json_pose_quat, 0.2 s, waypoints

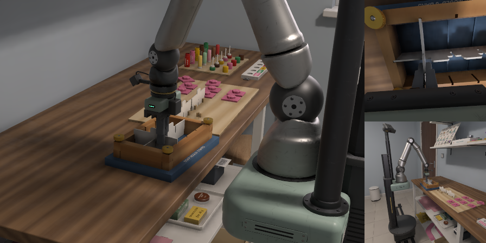R 384 -62 69, 0 -1 -100, -9 -100 1, 2. Base. Camera -169 1185 639, 35 -87 -36, -92 -38 4
{"arm": {"position": [0.384, -0.062, 0.069], "rotation": [0.003, 0.999, -0.044, -0.001], "gripper": 0.002}, "base": [0.000, 0.000, 0.000]}

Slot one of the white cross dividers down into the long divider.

{"arm": {"position": [0.384, -0.062, 0.060], "rotation": [0.003, 0.999, -0.043, 0.000], "gripper": 0.000}}
